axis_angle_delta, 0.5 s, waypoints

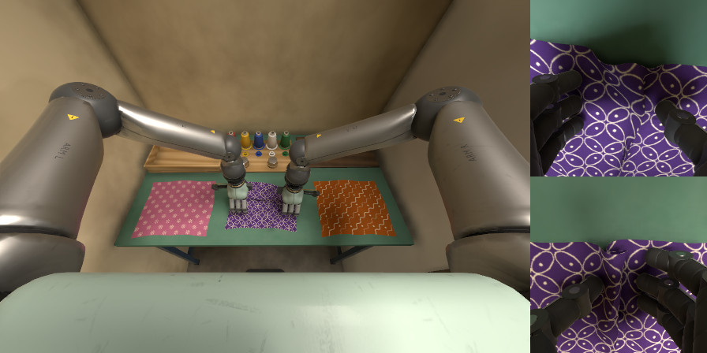R 438 -100 818, -1 0 -100, -100 4 1, 28, tips 0 -23 144, 23 31 147, 0 23 146, -23 23 146. L 456 101 818, -2 -1 -100, 100 -4 -2, 64, tips 0 42 145, 23 -40 147, 0 -40 147, -23 -39 147. Base. Head 0 56. Camera 123 0 1498, 56 0 -83, 0 -100 0

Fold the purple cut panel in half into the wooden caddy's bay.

right position: 0.2 -0.1 -0.4; rotation: 0.33 -0.94 0.11 0.6; gripper: 2.9; thumb: 0.0 -0.1 0.1; index: 0.0 -0.7 -0.1; middle: 0.0 -0.1 0.0; ring: 0.0 0.0 0.0
left position: 0.0 0.0 -0.2; rotation: -0.20 0.89 -0.40 0.2; gripper: 3.0; thumb: 0.0 -1.6 -0.3; index: 0.0 1.0 -0.1; middle: 0.0 1.0 -0.1; ring: 0.0 1.0 -0.1
base: 0.0 0.0 0.0
